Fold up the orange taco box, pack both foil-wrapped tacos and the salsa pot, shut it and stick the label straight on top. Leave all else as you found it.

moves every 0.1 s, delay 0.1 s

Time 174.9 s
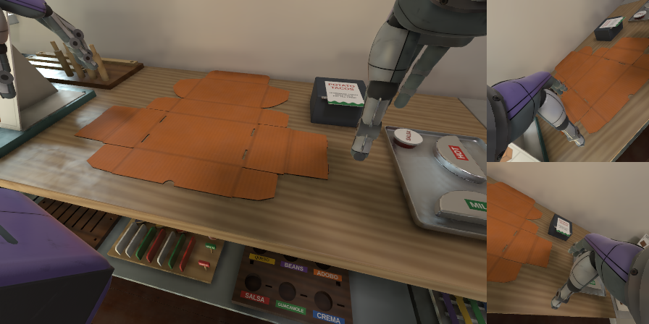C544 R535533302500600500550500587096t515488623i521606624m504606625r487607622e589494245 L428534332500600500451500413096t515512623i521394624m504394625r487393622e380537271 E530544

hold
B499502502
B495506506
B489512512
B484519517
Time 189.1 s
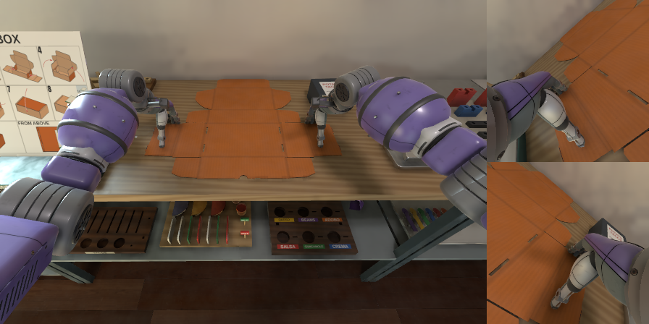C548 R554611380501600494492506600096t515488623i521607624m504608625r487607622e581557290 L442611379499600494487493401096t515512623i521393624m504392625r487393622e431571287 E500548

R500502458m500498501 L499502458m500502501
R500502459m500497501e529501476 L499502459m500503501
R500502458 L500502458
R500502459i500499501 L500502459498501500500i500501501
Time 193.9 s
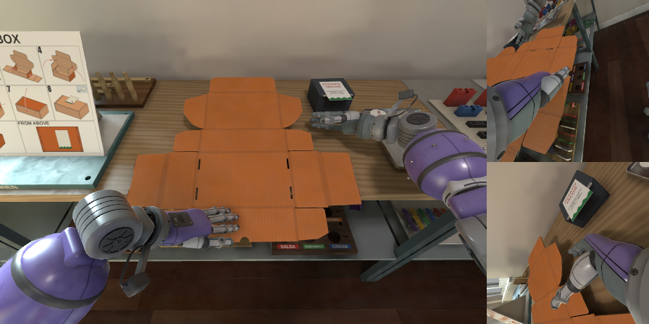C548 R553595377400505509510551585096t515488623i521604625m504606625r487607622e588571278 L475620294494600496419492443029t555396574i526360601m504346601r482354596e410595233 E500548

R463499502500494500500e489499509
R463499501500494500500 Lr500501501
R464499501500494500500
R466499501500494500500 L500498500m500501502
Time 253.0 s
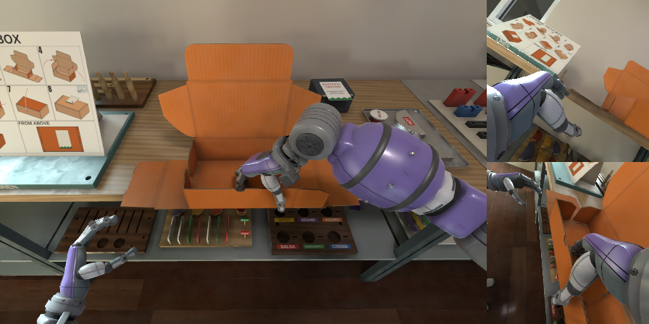C548 R509609320509598483419518557096t516492623i521606624m504607624r487607621e588570279 L429625303571514569559542431073t515498625i521409626m504409626r487409621e444603197 E500548

hold
Rm499489503
hold
hold
hold
hold
hold
hold
Rm500489503
hold
hold
hold
hold
Rm500489502
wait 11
Rt499501500
hold
Rm499488502
hold
hold
Rt499501501
hold
Rm500489502
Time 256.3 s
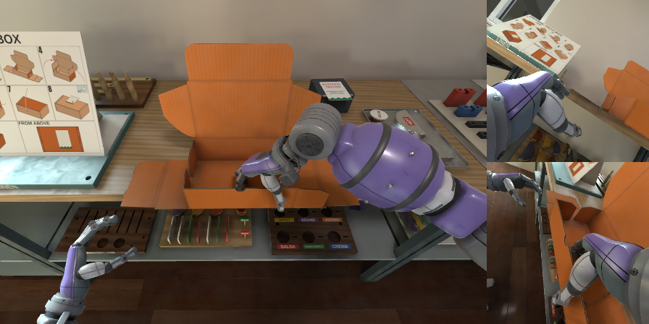C548 R509608320509598483419517557096t515492623i521606624m504606625r487607621e588570279 L429625303571514569559542431073t515498625i521409626m504409626r487409621e444603197 E500548

Rt500501500
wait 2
Rt501500500m500493502
Rm500494502
Rm500496502
hold
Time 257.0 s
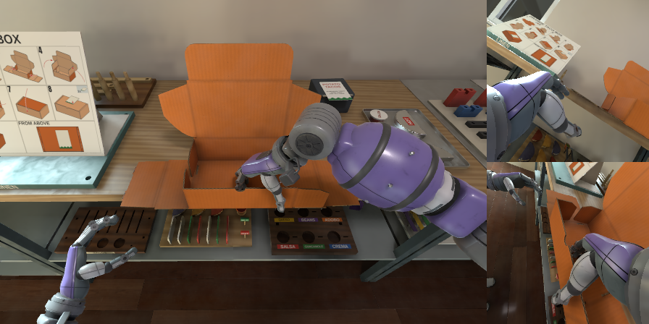C548 R509609320509598483420518557096t516493623i521606624m504602625r487607621e588570279 L429625303571514569559542431073t515498625i521409626m504409626r487409621e444603197 E500548

Rm500497502
Rm500498502
Rm500499502
Rm500500502 L505501507
L511501517
Rt499500500m500501502 L515502524
L515502524
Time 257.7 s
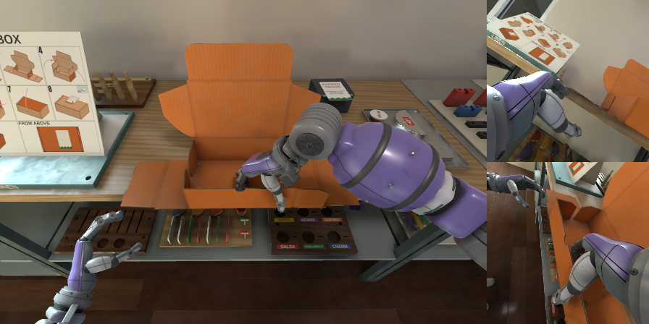C548 R510608320509598483420518557096t516493623i521606624m504603626r487607621e588570279 L431625307571514569559542431073t515498625i521409626m504409626r487409621e445604199 E500548

Rm500502501 L511495518500499500500
Rm499503501 L506485510
L503475504502501503500
Rm499504500 L503469502505504506500e488497493
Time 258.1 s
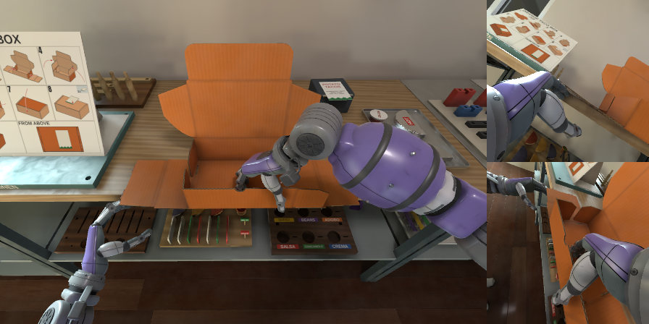C548 R510608320509598483420518557096t516492623i521606624m504603626r487607621e588570279 L435623314570514570560542432073t515498625i521409626m504409626r487409621e447605203 E500548

Rm499505500 L505466504509507513500e481498499
L506464508512510520500e473498507
Rm500506500 L507466512514513525500e467498516
L509471514515516526500e463497524
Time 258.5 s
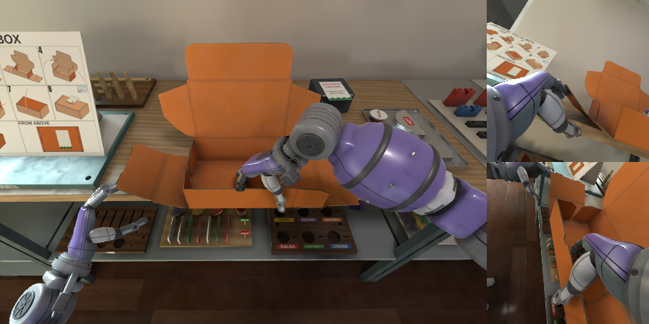C548 R510608320509598483420518557096t516492623i521606624m504604626r487607621e588570279 L438607316574521564540563433073t515498625i520410626m504409626r487409621e439604203 E500548

Rm500506500 L510474517515518527500
Rm500506500 L511476520514519526500
Rm500507500 L513478522514520525500
L515479523515522523500i501498500
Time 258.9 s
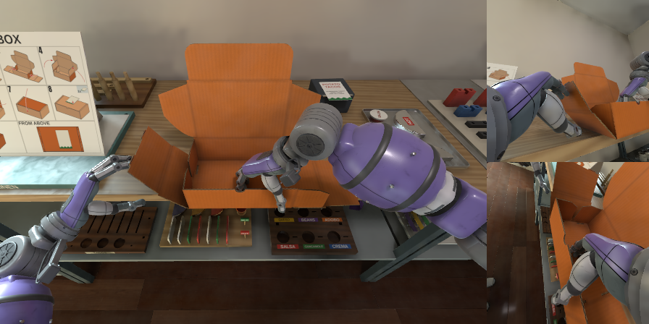C548 R510608320510598483420518557096t516492623i521606624m504604625r487607621e588570279 L442597322578538550495583445073t515498625i521410626m504409626r487409621e424602215 E500548

Rm500508500 L519481522515523521500
L524483522514522518500i501498499
L532487520512520514500
Rm500509499 L537491516509516510500
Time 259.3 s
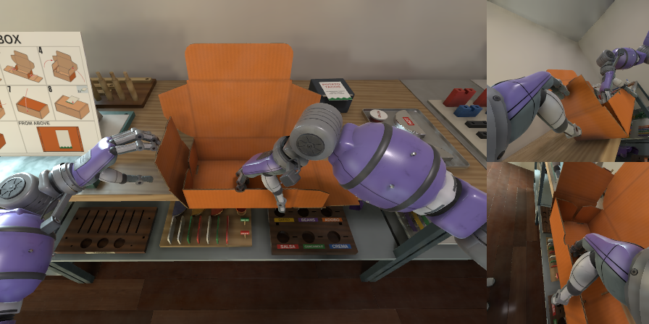C548 R510608320510598483420518557096t516492623i521606624m504604625r487607621e588570279 L451589331578552534456585471073t515498624i521410625m504409626r487409621e413597237 E500548

Rt499501500 L540496512507510510500
Rm499510499 L539502508506503513500
L532508505506498517500
L525511504506495522500
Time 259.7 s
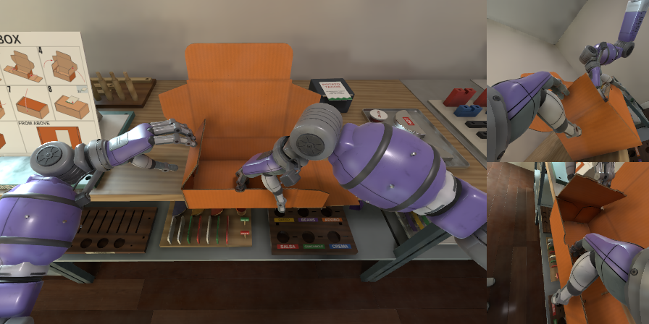C548 R510608320510598483420518557096t516493623i521606624m504605625r487607621e588570279 L467589335572562531439578486073t515498625i522409625m504409626r487409621e415594249 E500548

Rm499510499 L519513504506493524500i500499501
L514514504506493524500
Rm500511499 L510516503507493524500
L508516504507493524500i499501500
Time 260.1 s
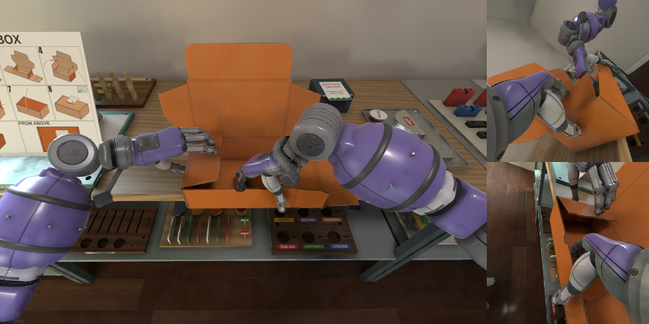C548 R510609320510598483420518557096t516493623i521606624m504605625r487607621e588570279 L473595336544579542417554485074t515498624i522407625m504409626r487409621e412593249 E500548

L506516504506495525500t500498500m500501500
Rm500511499 L503516505506496525500t500492500i500504500m500502499r500505500
Rm500512499 L500515505505497520500t501483500i500509501m500505500
L499512504503498511500t500491501i500505501m500502500
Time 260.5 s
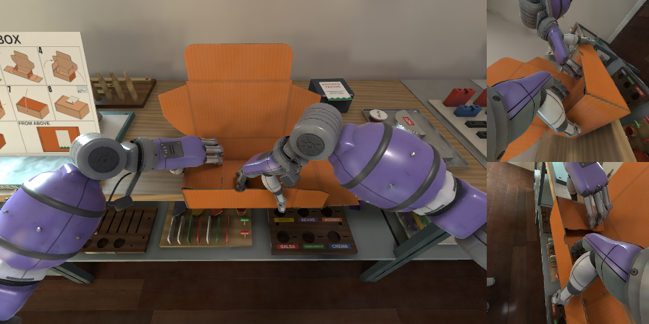C548 R510608320510598483420518557096t516493623i521606624m504605625r487607621e588570279 L474601338512584552405524483069t515494625i521409625m504411625r487411621e411591251 E500548

Rm499512499 L499510502502499506500t500495500i500506500m500504500r500505500
L499511502502499505500t501495500i500506500m500503500
L498510502501499505500
L497510502501500504500t502493499i500505500m500504500r500503500
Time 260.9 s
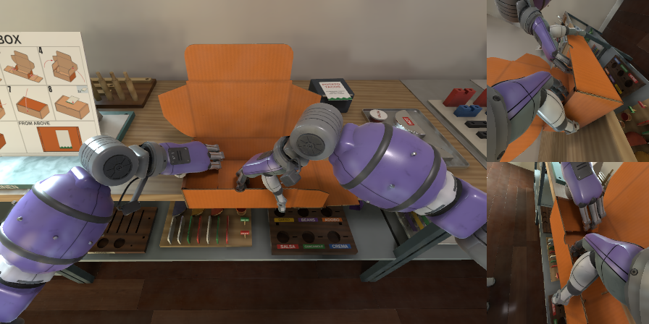C548 R510608320510598483420518557096t515493623i521606624m504605625r487607621e588570279 L474605338502583556403515482058t514488625i521415626m504415625r488417621e411591252 E500548

Rm499513499 L495509502501500504500t502492499i500505500m500504500r500504500
L495509502501500504500t501492499i500506499m500505499r500505500
L495509502502499505500t501498500i500505500m500502500
L494509502502499505500
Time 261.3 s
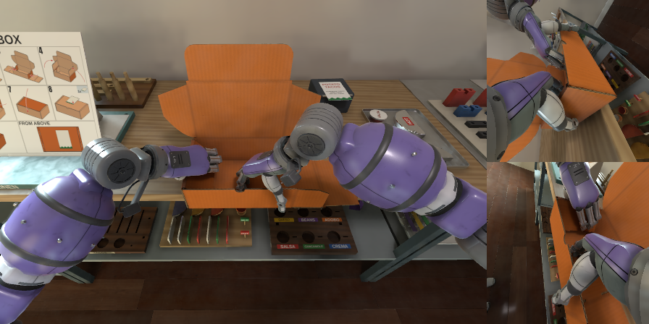C548 R510608320510598483420518557096t515493623i521606624m504606626r487607621e588570279 L472607339497582557402510482047t515481624i521418625m504420625r488422621e411591251 E500548

L495509502502500504500
Rm499513497 L496507503502500503500
L498505503501499503500
Rm500514497 L500504503501499503500t500499500m500501500
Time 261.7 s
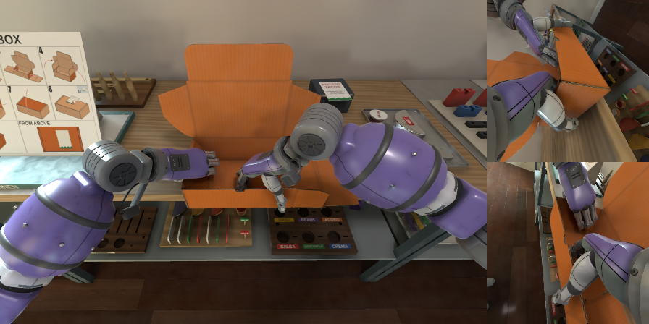C548 R510608320509598483420518557096t515493623i521606624m504606626r487607621e588570279 L470608339493580559402504482047t515482624i521420626m504420625r488423621e410590251 E500548

Lt500493499i500506499m500505499r500504500
L502503502500500502500t501492499i500507499
Rt501500500 L503504503500499503500t501492499i500507499
L504503503500499503500i500507499m500503500
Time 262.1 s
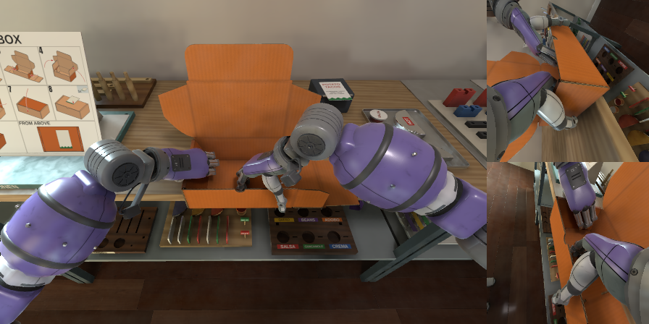C548 R510608320510598483420518557096t515493623i521606624m504606625r487607621e589570279 L470608339491580559402502482039t515477623i521423625m504424624r488426622e410590251 E500548

L503503503500499505500t500495499
Rm500514497 L501503503499499509500t500494499i499506499
L500502504499498512500t500494499i499506499
Rt499500500 L500502505499498512500t500494499m500501499
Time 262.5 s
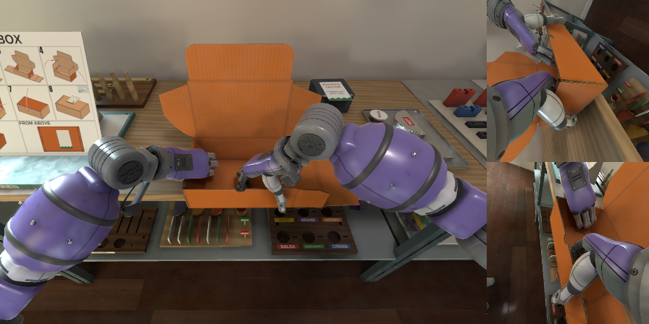C548 R510608320510598483420518557096t516493623i521606624m504606625r487607621e589570279 L469608339485579559402494483033t516474623i521426625m504426625r488426621e411590253 E500548

L500501504498498512500t501494499i500506499
L499502504498498512500t501494499i500508499m500502499
Rm501514498 L498502504500498506500t501494500i500510499m500503500
L497503503502498497500
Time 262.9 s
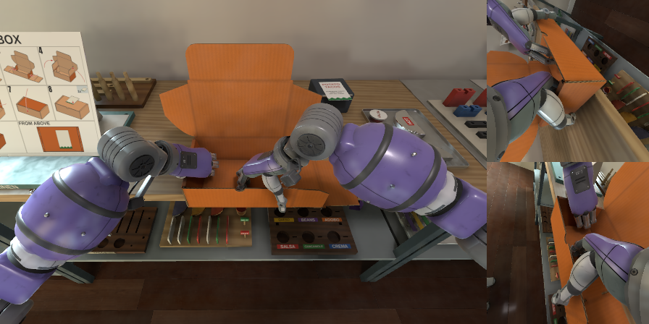C548 R510609320510598483420518557096t516493623i521606624m503607625r487607621e588570279 L468608340475577558403480484031t515471622i521424625m504426624r488426621e412588258 E500548

Rm501513498 L496504502503498490500t500497500m500503500
L496504502504498488500t500493499i500516497m500509499r500503500
L497504502503498491500t500493498r500507500
Lt501491498i500515497m500508499r500507500
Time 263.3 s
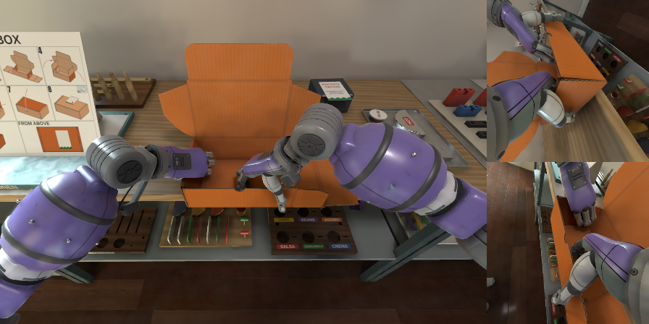C548 R510609320510598483420518557096t516493623i521606624m504610624r487607621e588570279 L468608340485578561402495483021t515466622i521430625m504430624r488428621e410589253 E500548

Rm501506499 Lt501489498i499514497m500507499r500506500
Rm502503500 L499503501t502487497r500504500
Rm502501501 Lt502486495i499514496m501507498r500504500
Rm502500502 Lt502484495i499515496m501508498r500504500
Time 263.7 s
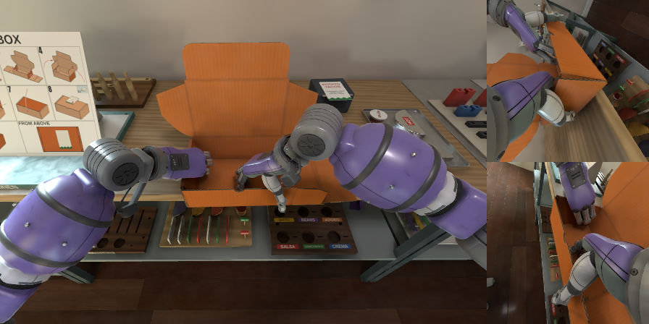C548 R510609320509598483420518557096t516493623i521606624m503614623r487607621e588570279 L467608340486578561402497482015t515465622i521435624m504435624r488435622e409589252 E500548

Rm502498502 Lt502483494r500504499
Rm502497502 L500503501500500503500t502483494i500514496m500507498r500505498
Rm502496502 L501502501498500506500t502481493i500513495m500507498r501505498
R500509498495499497500m502495502 L503502501497499508500t503481493m500507498
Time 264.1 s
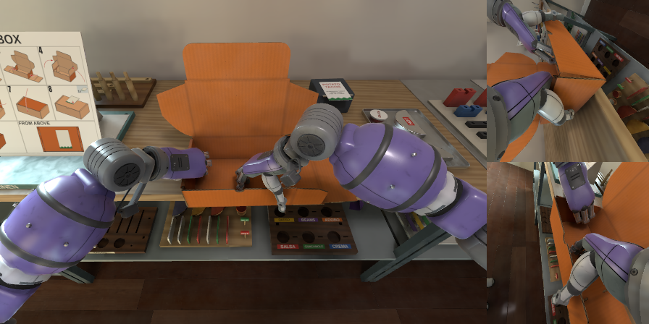C548 R510609320509598483420518557096t516493623i521606624m504613624r487607621e589570279 L467608340484577561402494482006t515461622i521441624m504439624r487438621e409589252 E500548

Rm502493503 L503502502497499509500t503480492i499512496m500506498
Rm502492503 L503502502497500509500t503479491i499512495m500506498
Rm502492503 L504502502497499510500t503479491i499514494m500507497
Rm503491503 L504502502499498505500i500515494
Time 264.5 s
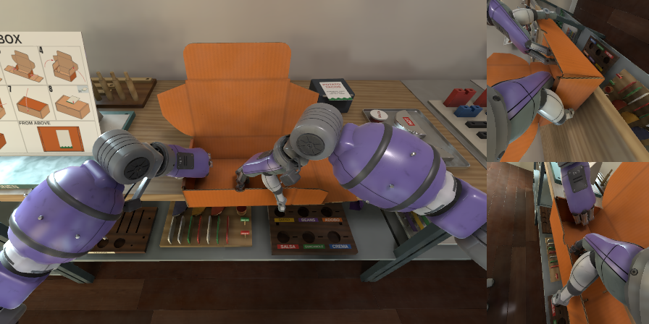C548 R510609321509598483420518557096t516492623i521606624m503612624r487607621e589570279 L467608340476577559403482484005t515460621i520441624m504440624r488440620e411588256 E500548

R502509497m503491503 L502502501501498496500m501508497
Rm504490503 L500503501502497490500
L499503501503498488500
Rm504489503 L499503501503498491500
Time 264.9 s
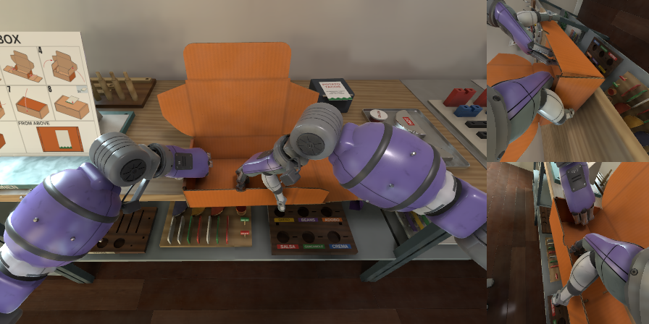C548 R510608321509598483420517557096t516492623i521606624m503611625r487607621e588570279 L467608340482578560402491483005t515461622i521442624m505441624r488440620e410588255 E500548

Rm504488503
Rm504487503 L500502501500499499500t503477490m500509496r500503499
Rt500501501m504487503
Rm502488502
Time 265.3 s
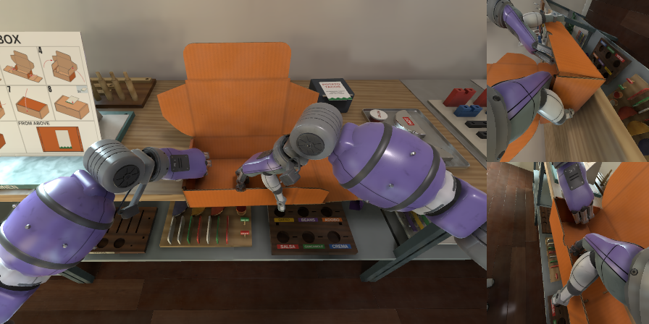C548 R510608321509598483420517557096t516492623i521606624m505607625r487607621e588570279 L467608340486577562402496482004t515461622i521442624m505440624r488439621e409589251 E500548

hold
Rt500501500 L500503502501500500500t503482493i499512496m500508497
Rt500500499m500493502 L501505501506500503500t503487496i499509497m500507497r500503499
L502508500509500505500t502491498i500507498m500506498r500502499
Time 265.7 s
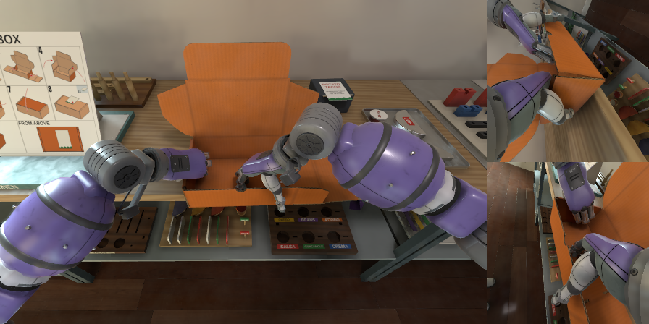C548 R510609320509598482420518557096t516492624i521606624m506603625r487607621e588570279 L467608340485576563402496482005t515461622i521442624m504441624r488439621e409589251 E500548

Rm500495502 L502511500507500503500t502493498i500505498m500505498
Rm500496502 L501514501503500501500t502494499i500504499m500504499r500501500
Rm499497502 L501517501502499500500t502495499i500502500m500503499
Rm499498502 L501519500t502492498m500502500r500499501
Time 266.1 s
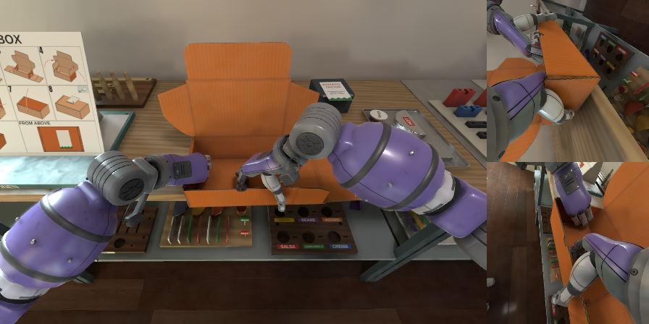C548 R510609320509598482420518557096t516492623i521606624m505603625r487607621e588570279 L468609341484570570402495483006t514463623i521443624m504441624r488440621e409590249 E500548

Rt500497500m499498502 Lt502492497m500501500
Rt500496500m500499502 L501518501t502493497i500501499
Lt503493498r500501500
Rm500500501
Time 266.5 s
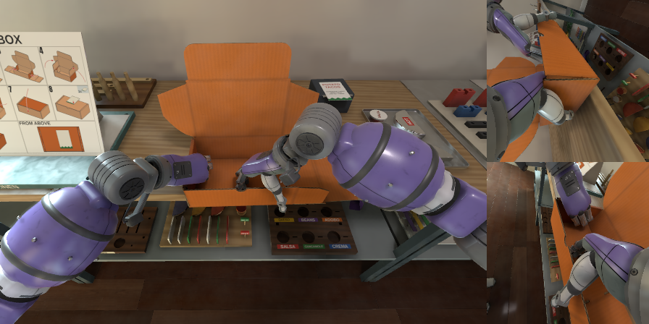C548 R510609320509598482420518557096t515489623i521606624m504603626r487607621e588570279 L468610340484572568402495482007t513463623i521443624m504441624r488439621e409590249 E500548

Rm500501501 Li500501500
Lt503494498
Rm500502501
hold
Rm500503501
hold
Rm500504501
hold
Rm500505501
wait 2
Rm499506500
hold
Rm499507500
hold
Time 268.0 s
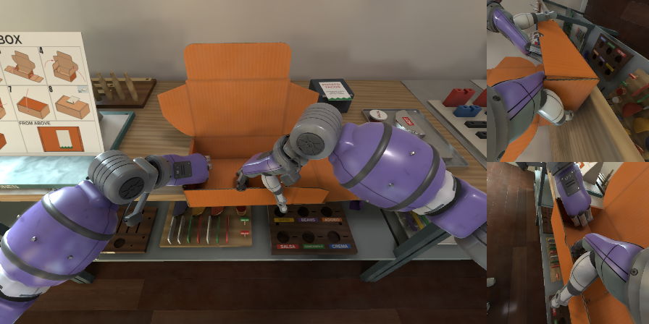C548 R510608320509598482420518557096t516488623i521606624m504605626r487607621e588570279 L468610340485572568402495483007t513464623i521442624m504441624r488440621e409590249 E500548

hold
Rm500508500
hold
hold
Rm499509499
hold
hold
hold
Rm500509499
Rm500510499
hold
hold
hold
Rm499510499
hold
Rm499511498
hold
hold
Rm499511499
hold
hold
Rm499511499
hold
Rm500512499
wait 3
R499503502496503497500m499512499 L501512502503499501500
R497496503496505497500 L501509502
R496491505497506498500 L500505502502499500500
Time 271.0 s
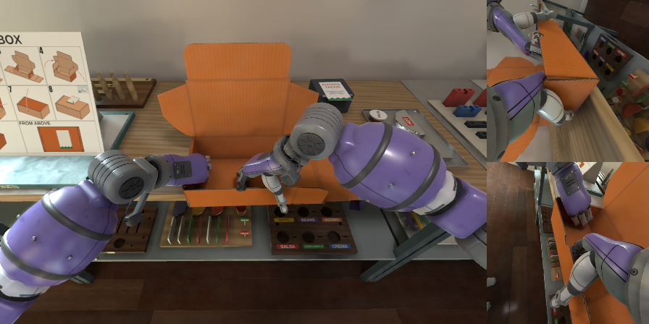C548 R510608320510598481421519558096t516488623i521606624m504608626r487607621e588570280 L468610340485572567402495483007t513464623i521442624m504441624r488440621e409590250 E500548

R498486504498507499500t499509502i500492502m500495501r500497500 L500502501502500500500
R504485498499511504500t499515502i500487502m501482501r500491500 L500501501502501500500
R512486492499515509500t500517501i500485501m501479501r500488500
R524491491500516514500t500513500i500489500m500485500r500488500 L500501500501502501500
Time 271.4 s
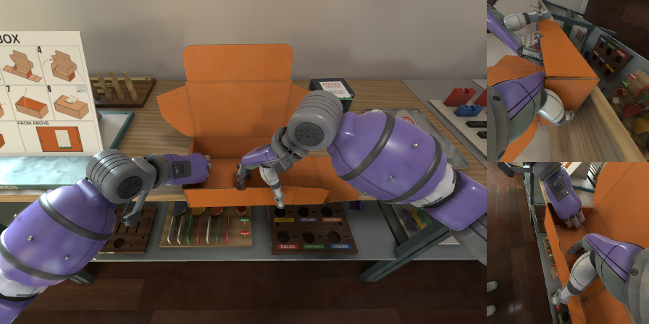C548 R510603320507597478428520566094t515495624i521599626m504609626r488603622e588569280 L468610340486572568401496484007t513464623i521442624m504441625r488440621e408590248 E500548

R532495493501515518500t500510500i500490500m500490500r500488500 L500501499501502501500t502494499
R534497495501513519500t500510500i500489500m500489500r500488500 L500501500501502500500t502496500
R532496496501512517500t500510500i500489500m500488500r500488500 Lt501498500i500499500m500501500
R526497497501509514500t500508500i500495500m500488500r500489500 L500501501500499500500t500499500i500499500m500501500
